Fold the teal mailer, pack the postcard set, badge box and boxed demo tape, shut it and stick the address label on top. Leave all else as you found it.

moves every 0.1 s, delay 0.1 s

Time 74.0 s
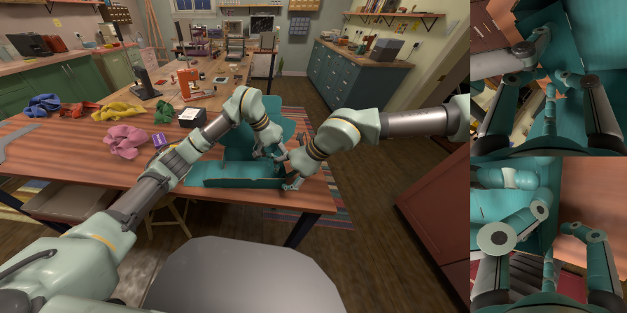C543 R542603337470593520580536453043t500470647i525515646m474515647e613520289 L542594356557582499418557500019t500520647i516497645m485496646e454580329

R495499499 L497503499i503504500m497504500
R492499499 L496502499i503503500m497504500
R492499500 L496501499m497503501
R493499501 L496501499i502502500m498502500
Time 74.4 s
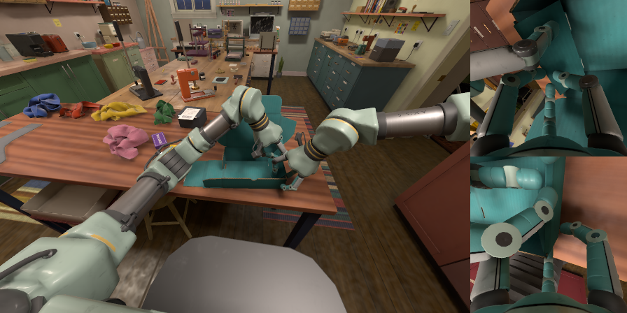C543 R541603337470593520580536453043t500470647i525515646m474515647e612520289 L541594356556583499417556500017t500516646i516495646m484495646e454580329

R496499503 Li502502501m498502501
R497499503 Lt500498499i501501500
Lt500499500i500501501m498502501
R499499502 L498503499t500500501m498502500
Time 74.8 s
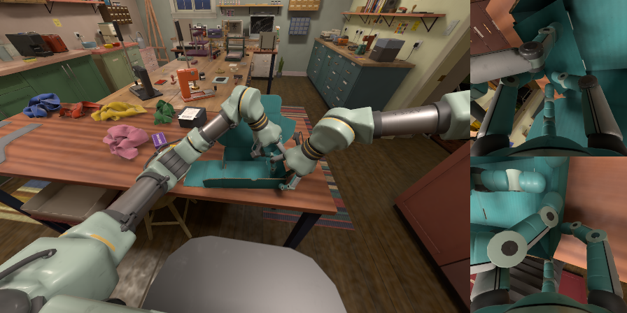C543 R539603338470593520580536453044t500470647i525515646m473516647e611520290 L541594356556583499417556500018t500514645i517493646m484493647e453580329

R499499501 L497506499t500501501i500501501
Rm503497499 L496510499t500502501i500501500m498502500
L495513499t500504501i500501500
Rm504496499 L495515499t500505501
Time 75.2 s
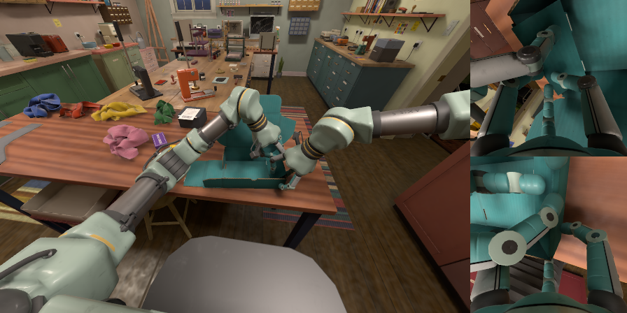C543 R539603339470593520580536453045t500470647i525515646m472517647e611520291 L540595356557582499418557500019t500514645i516489647m484489647e452582329

Rm504496499 Li500504499m499505499
L498513500t500504501m499507499
Rm505495499 Li501507499m500509499
Lt500499500i498507498m502507498
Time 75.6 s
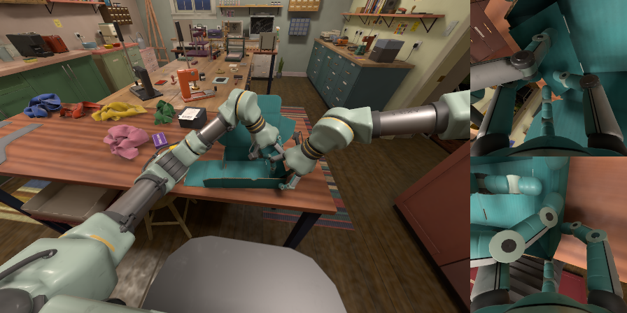C543 R540603339470593520580536453045t500470647i525515646m473516647e611520291 L539595357558582499418558500024t500517646i515487646m483486647e452583329

Lt500495498i492509496m508509496
Rm505495499 Lt500490496i487512493m513512493
Lt500487494i483515490m517515490
Rm506494498
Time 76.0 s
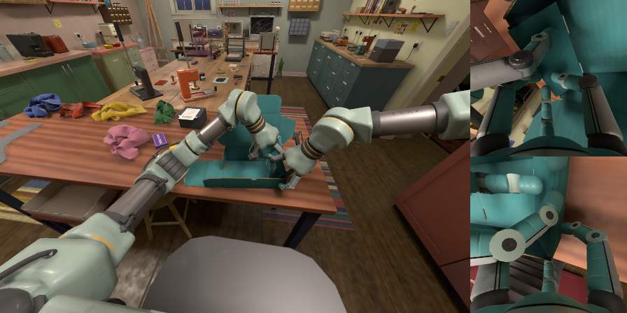C543 R540603339470593520581536453044t500470647i525515646m473516647e611520291 L539595357558582499418558500018t500512643i513486645m486486645e451583329

Lt500496498i488514492m512514492
Lt500499500i490510494m508510495
L498503500t500502501i494511495m504509497
L499492500t500509503i502506499m497505500
